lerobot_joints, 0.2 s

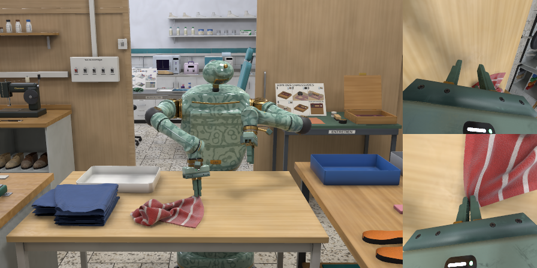R joints 107 14 -115 69 -103 69 14, 640 -84 834, 21 8 -98, 37 -93 1, 5. L joints 92 39 -72 114 102 -116 2, 549 151 957, 43 -2 -90, 87 -28 41, 37. Torso joints 240. Base. Camera 2316 -27 1490, -97 -2 -23, -2 100 -1
{"right_j1.pos": 107.0, "right_j2.pos": 14.5, "right_j3.pos": -115.0, "right_j4.pos": 69.2, "right_j5.pos": -103.3, "right_j6.pos": 69.3, "right_j7.pos": 13.7, "right_grip.pos": 4, "left_j1.pos": 91.6, "left_j2.pos": 38.8, "left_j3.pos": -72.0, "left_j4.pos": 114.3, "left_j5.pos": 101.8, "left_j6.pos": -116.3, "left_j7.pos": 2.3, "left_grip.pos": 34, "t1.pos": 240.1, "forward.pos": 0.0, "left.pos": 0.0, "turn_left.pos": 0.0}

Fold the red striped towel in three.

{"right_j1.pos": 109.4, "right_j2.pos": 14.2, "right_j3.pos": -116.8, "right_j4.pos": 77.4, "right_j5.pos": -104.0, "right_j6.pos": 69.1, "right_j7.pos": 21.2, "right_grip.pos": 6, "left_j1.pos": 90.7, "left_j2.pos": 41.1, "left_j3.pos": -70.5, "left_j4.pos": 113.0, "left_j5.pos": 103.4, "left_j6.pos": -116.1, "left_j7.pos": -6.6, "left_grip.pos": 34, "t1.pos": 239.4, "forward.pos": 0.0, "left.pos": 0.0, "turn_left.pos": 0.0}
